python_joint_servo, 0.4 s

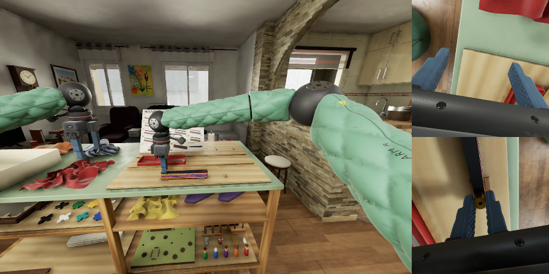R joints 117 2 -102 90 117 -79 158, 659 269 65, 0 0 -100, -96 -27 0, 15. L joints 140 79 -115 112 107 -108 -44, 588 539 164, 0 0 -100, 98 21 0, 80. Torso joints 465. Camera 152 19 371, 95 13 -29, 13 -99 0
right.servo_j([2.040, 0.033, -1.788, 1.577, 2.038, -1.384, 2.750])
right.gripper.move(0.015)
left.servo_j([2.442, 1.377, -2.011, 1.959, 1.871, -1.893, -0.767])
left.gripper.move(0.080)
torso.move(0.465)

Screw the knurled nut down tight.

right.servo_j([2.042, 0.032, -1.791, 1.577, 2.041, -1.381, 2.785])
right.gripper.move(0.030)
